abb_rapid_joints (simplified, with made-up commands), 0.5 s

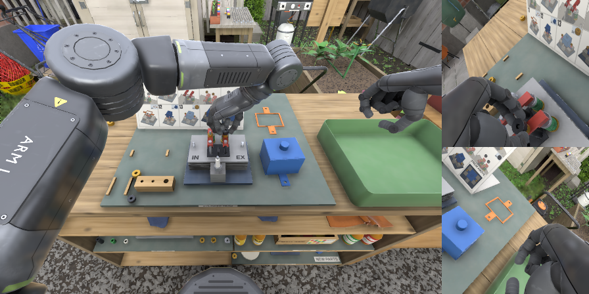R joints 147 80 -116 121 95 -76 27, 369 -327 248, 0 -1 -100, 97 26 0, 9, tips 17 29 107, 18 64 108, 6 44 74, -10 40 66, -21 39 59. L joints 110 -8 -106 66 96 -114 149, 462 -17 146, 0 0 -100, -14 -99 0, 14, tips 16 -32 124, 23 -61 125, 6 -61 125, -10 -40 64, -21 -39 57. Torso joints 272. Base. Head 0 45. Camera 71 -5 495, 68 0 -73, 0 -100 0
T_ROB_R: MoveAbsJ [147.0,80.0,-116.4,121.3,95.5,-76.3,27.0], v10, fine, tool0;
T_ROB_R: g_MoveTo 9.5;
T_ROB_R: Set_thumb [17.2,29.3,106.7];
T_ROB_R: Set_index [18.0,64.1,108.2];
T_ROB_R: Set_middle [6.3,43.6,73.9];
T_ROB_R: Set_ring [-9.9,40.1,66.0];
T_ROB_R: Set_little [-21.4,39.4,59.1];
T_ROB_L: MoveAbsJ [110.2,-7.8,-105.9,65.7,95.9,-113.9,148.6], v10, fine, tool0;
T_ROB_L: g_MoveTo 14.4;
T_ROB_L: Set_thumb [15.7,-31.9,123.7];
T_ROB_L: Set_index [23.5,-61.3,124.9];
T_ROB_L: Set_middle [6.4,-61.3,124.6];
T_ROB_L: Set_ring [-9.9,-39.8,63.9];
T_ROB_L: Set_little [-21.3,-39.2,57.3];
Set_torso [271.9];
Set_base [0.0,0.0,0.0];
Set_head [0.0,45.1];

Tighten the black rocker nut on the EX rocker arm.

T_ROB_R: MoveAbsJ [146.8,79.8,-116.5,121.2,95.4,-76.1,27.0], v10, fine, tool0;
T_ROB_R: g_MoveTo 9.2;
T_ROB_R: Set_thumb [17.1,29.3,106.7];
T_ROB_R: Set_index [17.6,63.7,108.1];
T_ROB_R: Set_middle [6.3,43.5,73.5];
T_ROB_R: Set_ring [-9.9,40.0,66.1];
T_ROB_R: Set_little [-21.2,39.3,59.1];
T_ROB_L: MoveAbsJ [113.2,9.5,-103.7,97.7,74.1,-88.6,108.5], v300, fine, tool0;
T_ROB_L: g_MoveTo 0.2;
T_ROB_L: Set_thumb [15.4,-46.3,119.9];
T_ROB_L: Set_index [22.4,-54.7,122.8];
T_ROB_L: Set_middle [5.5,-55.0,122.5];
T_ROB_L: Set_ring [-9.8,-39.8,58.1];
T_ROB_L: Set_little [-20.8,-40.0,52.8];
Set_base [0.0,-0.1,0.0];
